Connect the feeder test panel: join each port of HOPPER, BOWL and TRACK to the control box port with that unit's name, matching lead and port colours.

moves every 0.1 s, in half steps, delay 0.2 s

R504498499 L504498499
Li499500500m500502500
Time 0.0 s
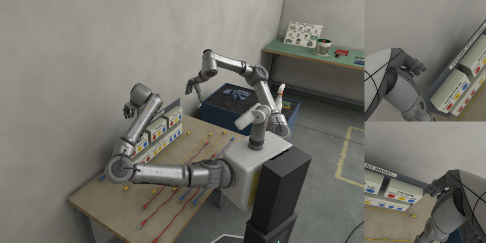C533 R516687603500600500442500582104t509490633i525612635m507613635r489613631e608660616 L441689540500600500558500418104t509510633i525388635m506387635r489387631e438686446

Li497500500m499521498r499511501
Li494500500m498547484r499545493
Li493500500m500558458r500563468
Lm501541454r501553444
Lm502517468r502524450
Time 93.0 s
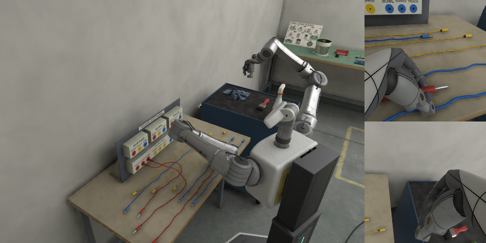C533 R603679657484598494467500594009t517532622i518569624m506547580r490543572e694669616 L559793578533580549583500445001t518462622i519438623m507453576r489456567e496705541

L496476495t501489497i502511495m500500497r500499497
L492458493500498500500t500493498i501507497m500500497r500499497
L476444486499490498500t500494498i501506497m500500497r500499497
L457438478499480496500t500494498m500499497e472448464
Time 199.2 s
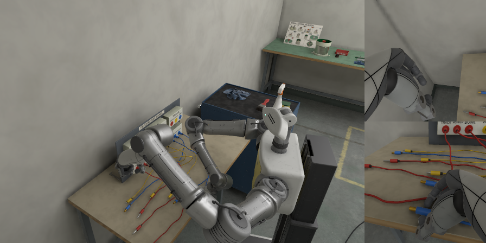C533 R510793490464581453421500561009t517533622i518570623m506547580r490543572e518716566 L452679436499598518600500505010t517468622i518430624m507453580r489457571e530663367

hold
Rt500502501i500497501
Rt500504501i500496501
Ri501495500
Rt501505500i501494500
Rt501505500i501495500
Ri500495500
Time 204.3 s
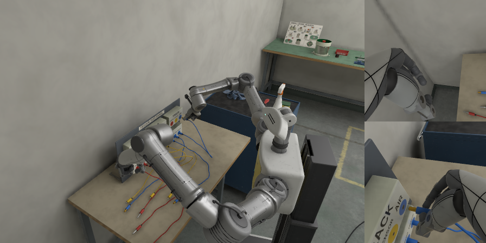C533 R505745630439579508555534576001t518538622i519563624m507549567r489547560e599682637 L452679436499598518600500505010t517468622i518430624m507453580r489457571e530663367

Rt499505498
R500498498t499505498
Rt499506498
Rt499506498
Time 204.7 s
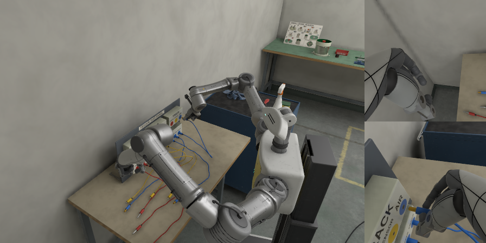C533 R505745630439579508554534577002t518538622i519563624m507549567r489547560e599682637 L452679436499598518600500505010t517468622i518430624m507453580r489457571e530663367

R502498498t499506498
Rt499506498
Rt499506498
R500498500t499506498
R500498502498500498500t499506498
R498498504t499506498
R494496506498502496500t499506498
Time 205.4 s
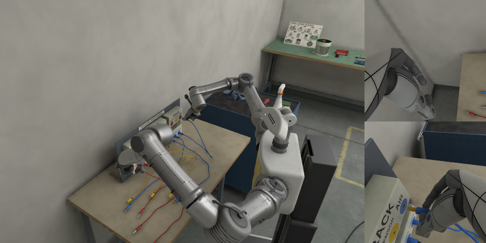C533 R505745630439579508554534577002t518538622i519563624m507549567r489547561e598682637 L452679436499598518600500505010t517468622i518430624m507453580r489457571e530663367

R492496508t499506498
R492498508t499506498
R494500506t499506498
Rt499506498
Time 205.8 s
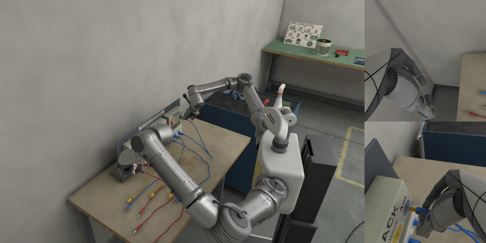C533 R503744632441580508556534576002t518538622i519563624m507549567r489547561e597682637 L452679436499598518600500505010t517468622i518430624m507453580r489457571e530663367

R500498500t499506498
Rt499506498
Rt499505498
Rt499505498
R502498500t499507498i501493497m500500501
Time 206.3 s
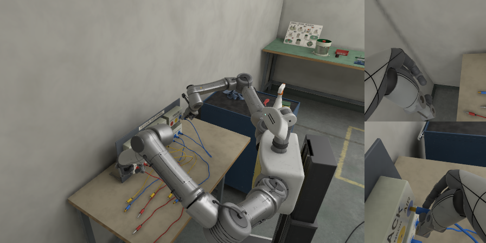C533 R502745632441580508556534576002t518538622i519563624m507549567r489547561e596682637 L452679436499598518600500505010t517468622i518430624m507453580r489457571e530663366

R498496504t500513496i503488494m500500502r500499501
R492498506t500517494i503483491m500500501
R486500510t500519492i503482489
R480502513t501521491i502478487r500501499e480498495
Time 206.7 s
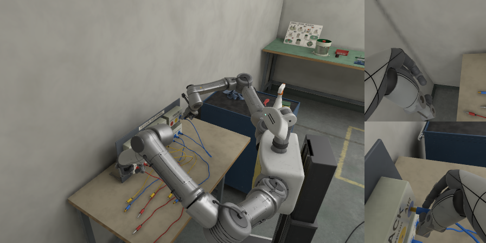C533 R502744633441580508556534576001t518539622i520562624m507549569r489546561e596682637 L452679436499598518600500505010t517468622i518430624m507453580r489457571e530663366

R476502513t502524488i501476484m500500499
R480502511t502528486i504474482
R484500512t504531483i507472480
Rt504534481i507469477
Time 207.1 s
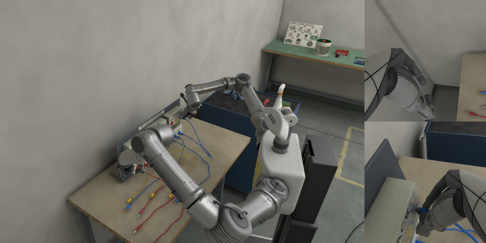C533 R499745634441580508556534576000t518539621i519561622m507549568r489547561e594682636 L453679435499598518600500505010t517468622i518430624m507453580r489457571e530663367

R488500510t504534481
R492500508t504534481
Rt504534481
Rt504534481
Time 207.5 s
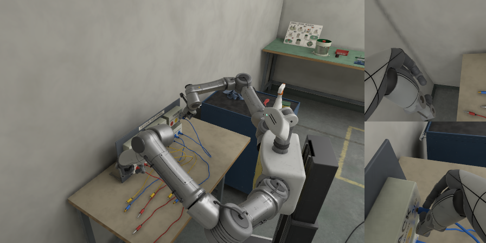C533 R499744634441580508556534576000t518539621i519561622m507549568r489547560e593682636 L453679435499598518600500505010t517468622i518430624m507453580r489457571e530663367

Rt504534481
Rt504534481
R492500508t503527487i505475484
R498498504t501509497i502491496
R502498500t500499500i500500501
R502498500i500501500
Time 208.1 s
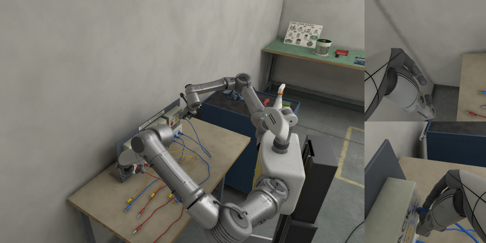C533 R499744634441580508556534576000t518539622i519561622m507549568r489547560e593682636 L453679436499598518600500505010t517468622i518430624m507453580r489457571e530663367

R502498498
R508500494502500502500t500500499i500501499
R514500490502498504500t500498500i500502500
R520500487504498506500i499502500
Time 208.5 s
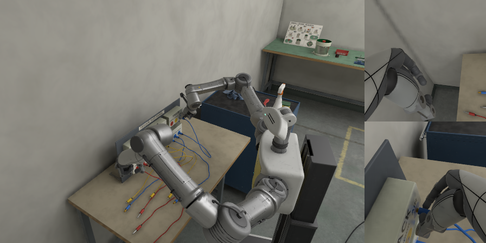C533 R499744634441580508556534576003t517537622i519563623m507549568r489547560e594682636 L452679436499598518600500505010t517468622i518430624m507453580r489457571e530663367

R522502487504498508500t500498500
R520502489504498506500t500499500i499502500m500499503r500499503
R514500492m500499507r500498506
R506500496502500502500t500499501i500502501m500498508r501497507
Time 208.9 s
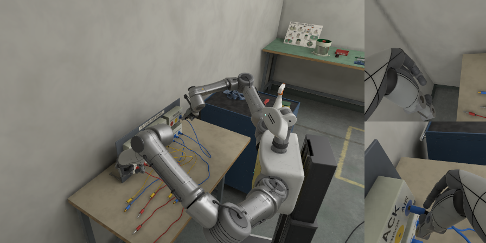C533 R503745632437577509553535577006t517535621i519565623m507549568r489547561e598681637 L452679436499598518600500505010t517468622i518430624m507453580r489457571e530663367

Rm500499508r501498507
Rm500500502
Rm500500502r500500503
Rt500502500i500498500m500501503
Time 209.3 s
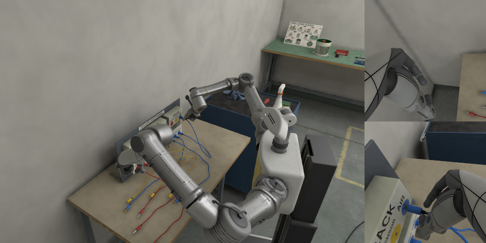C533 R504745631436576510553534578007t517534622i518568624m507546577r490543569e599681637 L452679436499598518600500505010t517468622i518430624m507453580r489457571e530663367

Rt501505500i500495500
Rt501505500i500495500
Rt501505500i501495500
Rt501505500i501495500
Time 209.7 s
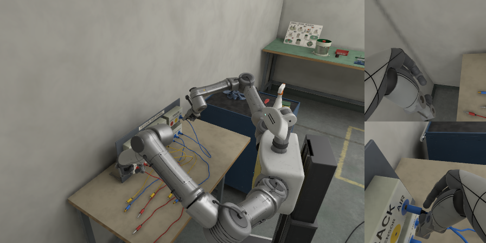C533 R504745631436576510553534578003t517537622i519565624m507547580r489543571e599681637 L452679436499598518600500505010t517468622i518430624m507453580r489457571e530663367

Rt500501500i500495500
R504498500i500497500
Rt501510496i501492495m500500498r500500499
Rt502519492i503484490m500500496r500500497
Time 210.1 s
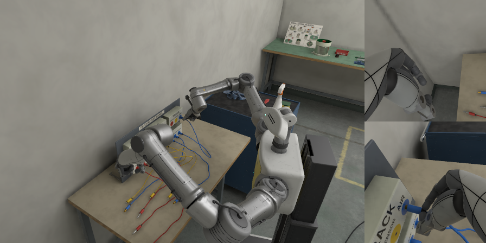C533 R504745631436576510553534578000t518540623i519560625m507547580r489543571e599681637 L452679436499598518600500505010t517468622i518430624m507453580r489457571e530663367

Rt503527487i505478484
Rt503526488i504477485m500500497r500500497
Rt503526487m500500497r500500497
Rt503525487m500500497r500500497
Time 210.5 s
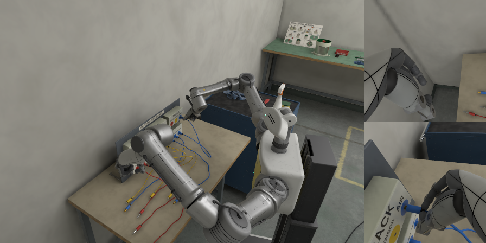C533 R504745631436576510553534578000t518541623i520560624m507547577r489544568e599681637 L452679436499598518600500505010t517468622i518430624m507453580r489457571e530663367

R502498500t503525487m500500497r500500497
Rt503525487m500500497r500501497
R498498504t503525487m500500497r500501497
R494498506t503525487m500500497r500501497
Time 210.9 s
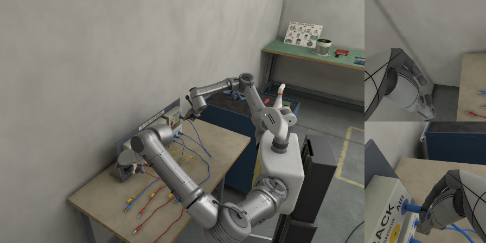C533 R504745631436576510553534578000t518541623i520559624m507547572r489544564e599681637 L452679436499598518600500505010t517468622i518430624m507453580r489457571e530663367

R488496512t503525487m500500497r500501498
R482498515t503525487m500501498
R481498517t503525488m500501498r499502499
R482500515t503525488
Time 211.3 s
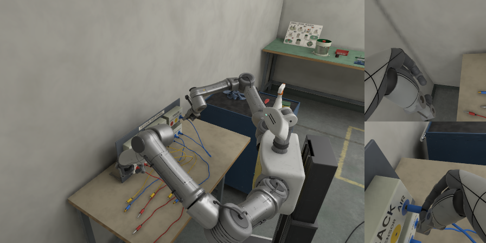C533 R504745631436576510553534578000t518541622i519559623m507547569r489545561e599682637 L453678436499598518600500505010t517468622i518430624m507453580r489457571e530663367

R486500512t503525488
R492500508t503525488
R500498504t503525488
R502496500t503525488
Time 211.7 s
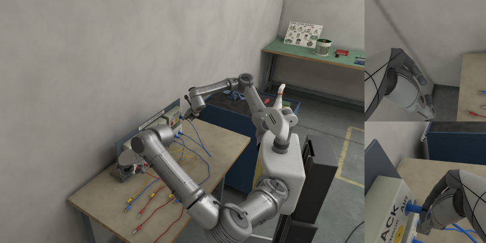C533 R503745632436576510553534578000t518541622i519559623m507548568r488547560e598682637 L452679436499598518600500505010t517468622i518430624m507453580r489457571e530663367

Rt503525488
Rt503525488
Rt503525488
Rt503525488
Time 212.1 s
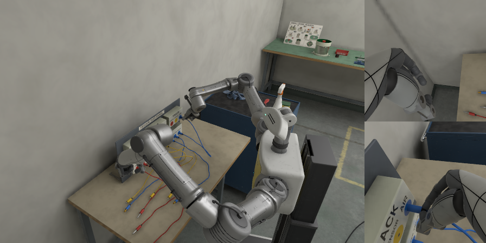C533 R503745632436576510553534578000t518542623i520559623m507548567r488547560e598682637 L452679436499598518600500505010t517468622i518430624m507453580r489457571e530663367

Rt503525488
Rt503524488
Rt502517492i503485491m500500503r501499502
Rt500502497i500499497m500499506r501497507
Rt499492499i499509500m500499511r500499508
Rt499490500i499511501r500497508
R502498500t498490501i498511502r500499505
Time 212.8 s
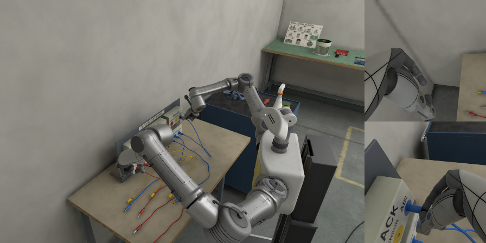C533 R503745632436576510553534578000t518540622i519560622m507547572r489545565e598682637 L452679436499598518600500505010t517468622i518430624m507453580r489457571e530663367

Rt499496501i499504501m500500502
Rm500500502
Rt500501500i500498500
hold
hold
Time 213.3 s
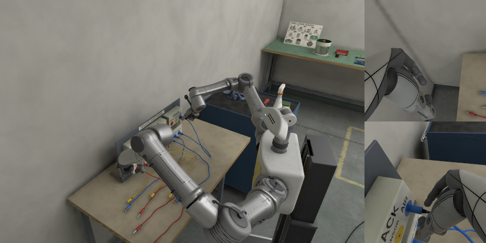C533 R503745632436576510553534578011t516531623i518570624m507547580r489543571e598682637 L452679436499598518600500505010t517468622i518430624m507453580r489457571e530663367

R504494498
R508486494500498500500
R516474488500496500500
R525466479502492498500
R523466459504484498500
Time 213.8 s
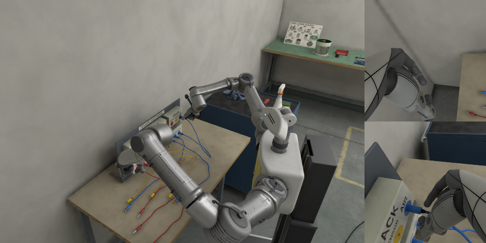C533 R504743631436576509552534578010t517532623i518569624m507547580r489543571e599681637 L452679436499598518600500505010t517468622i518430624m507453580r489457571e530663367

R514474438504478498500
R498490416504478498500
R485504400504478498500e440490488
R479510391504478498500
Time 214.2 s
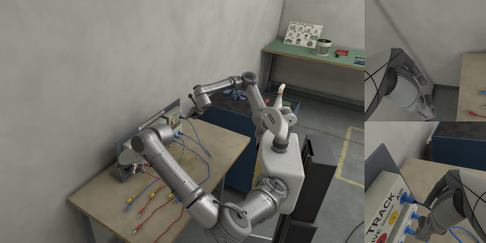C533 R507738621436577504542531585010t517532622i518569624m507547580r489543571e602679637 L453679436499598518600500505010t517468622i518430624m507453580r489457571e530663367

R479512389504478498500
R479512389504478500500
R479512391504478500500
R479512389504478500500e403496459
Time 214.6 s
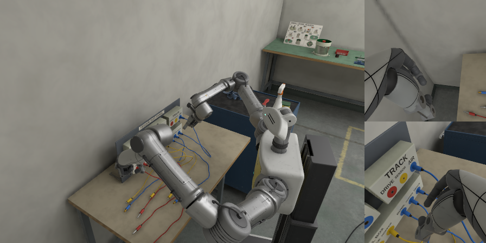C533 R502740598437577496528528592010t517532622i518569624m507547580r489543571e588678634 L452679436499598518600500505010t517468622i518430624m507453580r489457571e530663367

R477512389504478498500
R477510389504476498500
R479512391504478498500
R479512391504478500500
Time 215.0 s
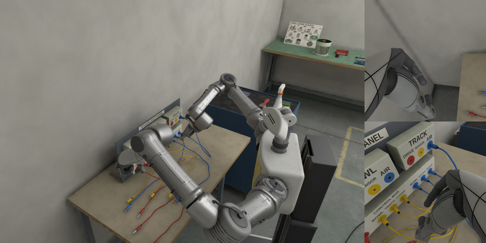C533 R497743574438578489513524596010t517532622i518569624m507547580r489543571e568677626 L452679436499598518600500505010t517468622i518430624m507453580r489457571e530663367

R477512391504478500500
R479512393504478500500e420502422
R479512391504476500500
R479510391504476500500
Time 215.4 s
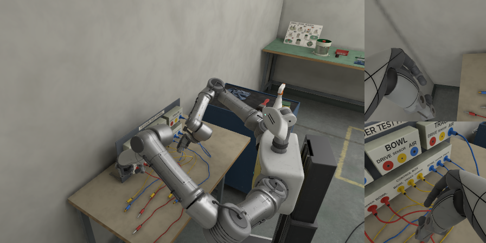C533 R492746547442579481496520598010t517532622i518569624m507547580r489543571e544679607 L452679436499598518600500505010t517468622i518430624m507453580r489457571e530663366

R479510391504478502500
R479512393504478502500
R479512393504478502500
R479512393502478504500
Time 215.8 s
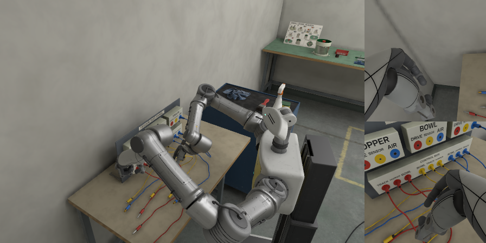C533 R487749526445580476482516597010t517532622i518569624m507547580r489543571e533680593 L452679436499598518600500505010t517468622i518430624m507453580r489457571e530663366

R479510393502478504500
R479510393504478504500
R479512393504476502500
R479512393504476502500
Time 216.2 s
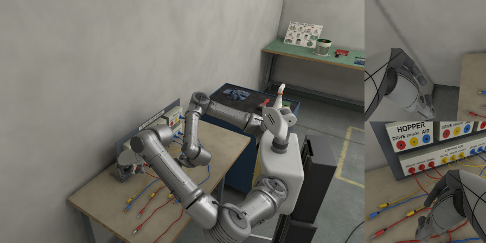C533 R482752502448580470466513593010t517532622i518569624m507547580r489543571e523682574 L452679436499598518600500505010t517468622i518430624m507453580r489457571e530663367

R477510393502478504500
R477510393502478504500
R477510393504478504500
R477510393504478504500
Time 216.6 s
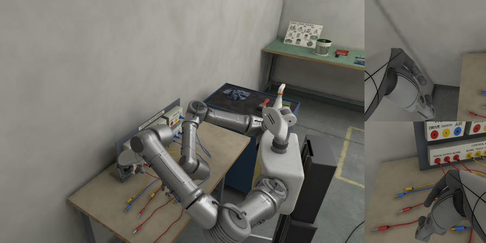C533 R477755478452580464451510587010t517532622i518569624m507547580r489543571e519685555 L452679436499598518600500505010t517468622i518430624m507453580r489457571e530663367

R479512397502478504500
R481524409502476504500
R482538425502476504500
R488558446502478504500
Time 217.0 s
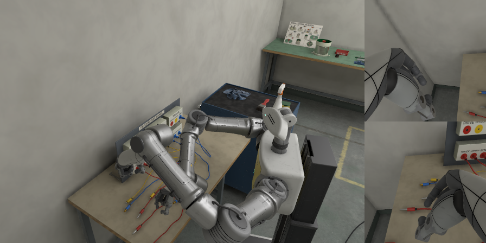C533 R473758455457581460438506578010t517532622i518569624m507547580r489543571e518688537 L452679435499598518600500505010t517468622i518430624m507453580r489457571e530663367

R491574462502478504500
R491578472502478504500e496564484
R493574476502480504500e496576494
R494556484502486504500e496568500
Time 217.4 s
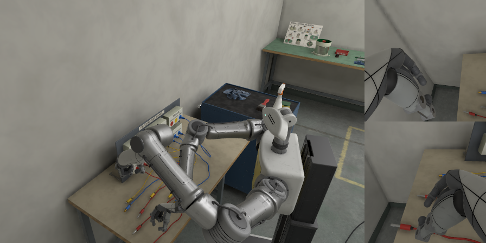C533 R470772442462581455426502567010t517532622i518569624m507547580r489543571e518697527 L452679436499598518600500505010t517468622i518430624m507453580r489457571e530663367

R498536490500490504500e500554502
R500516498
R500504502
R500498504500500500500
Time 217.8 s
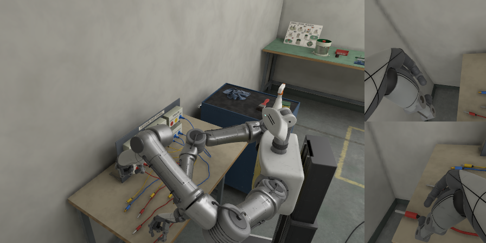C533 R469783438465581452419500559010t517532622i518569624m507547580r489543571e517711526 L452679436499598518600500505010t517468622i518430624m507453580r489457571e530663367

hold
R502498502
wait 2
R504498504
hold
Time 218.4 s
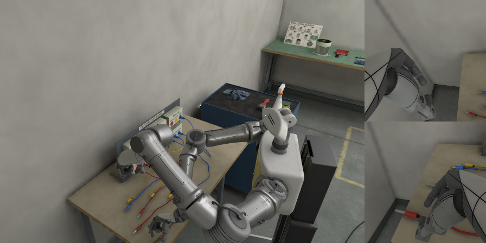C533 R469783438465581453419500559010t517532622i518569624m507547580r489543571e517711526 L452679436499598518600500505010t517468622i518430624m507453580r489457571e530663367

hold
hold
R496502498
R488508490
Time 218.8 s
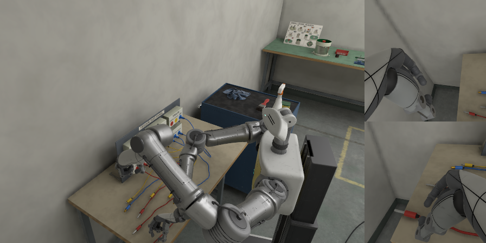C533 R469783439465581452419500559010t517532622i518569624m507547580r489543571e517711526 L452679436499598518600500505010t517468622i518430624m507453580r489457571e530663367

R481518481
R475524477
R475524479
R482524483
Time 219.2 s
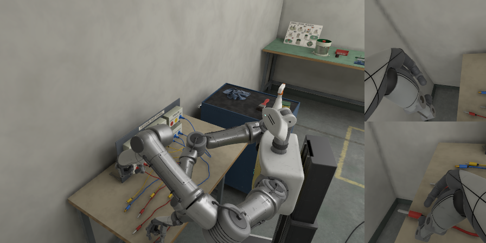C533 R465786436465581453419500559010t517532622i518569624m507547580r489543571e518713524 L452679436499598518600500505010t517468622i518430624m507453580r489457571e530663367

R492522492
R498518500
R502514502e504524498
R502510502e504526502
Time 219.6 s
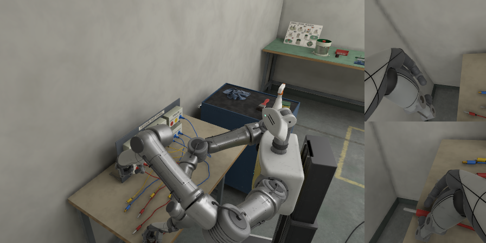C533 R462792433465581453419500559010t517532622i518569624m507547580r489543571e520718518 L452679436499598518600500505010t517468622i518430624m507453580r489457571e530663367

hold
hold
hold
Rt500501500
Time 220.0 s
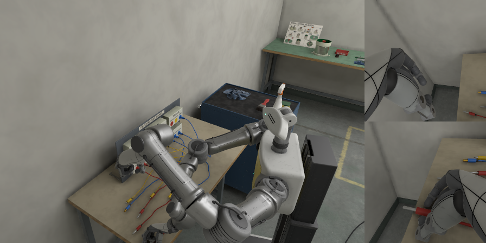C533 R462793433465581452419500559010t517532622i518569624m507547580r489543571e520721519 L453679436499598518600500505010t517468622i518430624m507453580r489457571e530663367

Ri500498500
Rt501504500i501495500
hold
Ri501495500
Rt500504500i500495500
Ri500495500
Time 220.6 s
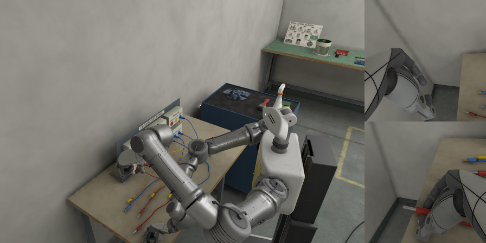C533 R462793433465581452419500559007t517533622i519566624m507547581r489543571e520721519 L452679436499598518600500505010t517468622i518430624m507453580r489457571e530663367

Ri500495500
Rt500501500i500498499m500500499
Rt500506498i501494496m500500497r500500498
Rt501511496i502490494m500500496r500500497
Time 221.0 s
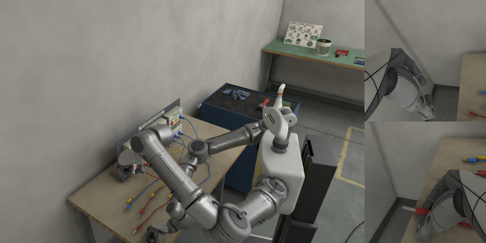C533 R462793433465581452419500559003t517535622i519562624m507547581r489543571e520721519 L452679436499598518600500505010t517468622i518430624m507453580r489457571e530663367

Rt501512497i502489495r500500497
R502502502t501511497i502490495m500500497r500500497
R502500502t501511497m500500497r500500497
R502496502t501511497m500500497r500500497
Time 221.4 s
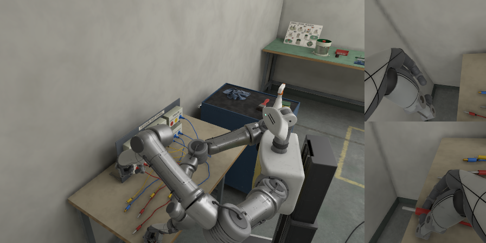C533 R462794432465581452419500559002t517536621i519560623m507547577r489543569e520721519 L452679436499598518600500505010t517468622i518430624m507453580r489457571e530663367

R502488502t501511497m500500497r500501497
R502470506500502500500t500509498i501492496m500500497r500501497
R506454514500504500500t500505499i501495498m500500497r500501497
R511442534498510500500t500504499i501497499m500500497r500501497
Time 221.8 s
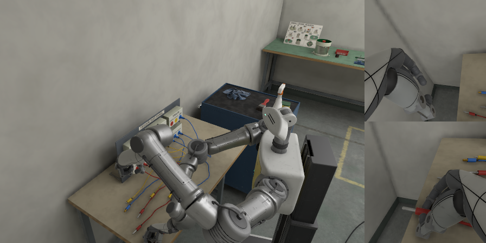C533 R462793433465581452419500559001t517536621i519560623m507547573r489544565e520721519 L452679436499598518600500505010t517468622i518430624m507453580r489457571e530663367

R514434554496516498500t500505499i501496498m500500497
R520434573496522496500t500506498i501494497m500501498r500501499
R523434587496526496500t500507497i501493496r500501499
R525432593496526494500t500509497i501492496m500501499
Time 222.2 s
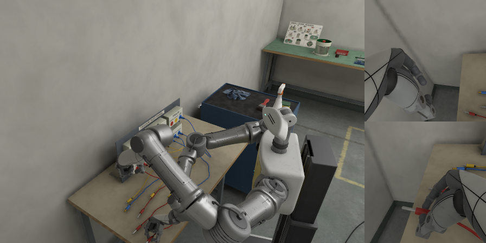C533 R464780441462580454425502566002t517536622i519561623m507547569r489545561e517710529 L452679436499598518600500505010t517468622i518430624m507453580r489457571e530663367

R525434593496526494500t500510497i501491495
R523432593496528494500t501511497i502489495e498466566
R525434593496528494500t500511497e502468566
R525434593496528496500t501511497e504468562
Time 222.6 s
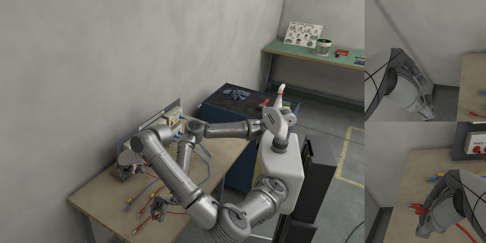C533 R468768458457580458437506577002t517536621i519561623m507549568r489546560e516703540 L452679436499598518600500505010t517468622i518430624m507453580r489457571e530663367

R523432593496528496500t501511496
R523432593498528494500t501511496e514444560
R525434593496528494500t501511496e520432557
R525436593496528494500t501511496e528420555
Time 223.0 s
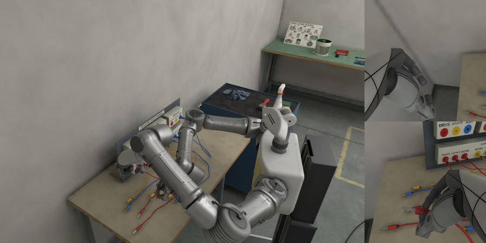C533 R472754478452580465454511588002t517537622i520561623m507549568r489546560e517695555 L452679436499598518600500505010t517468622i518430624m507453580r489457571e530663367

R525442595496528496500t501511496e534416555
R525458599496528496500t501511496e536434559
R527476605496528496500t501511496e534464571
R527492611494528498500t501511496
